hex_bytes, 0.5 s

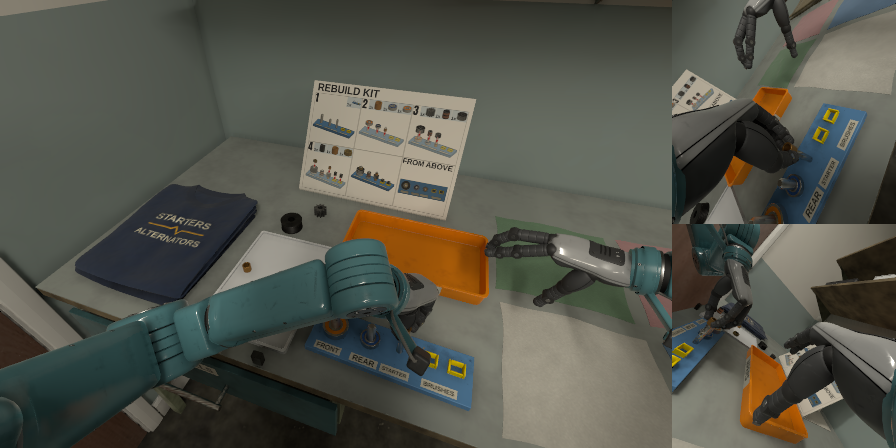R 295 405 336, -49 82 31, -69 -57 44, 96, tips 15 -12 123, 21 106 124, 4 106 125. L 112 454 270, 0 100 0, -72 0 -69, 10, tips 15 -33 124, 21 -58 126, 4 -58 125. Base. Head 20 41. Camera 544, 0 66 75, 100 0 0

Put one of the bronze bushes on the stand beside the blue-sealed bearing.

8008008008008008000008008008008008008008008008007FE80392F800800800FFF800800800800800800800800800800800800800800
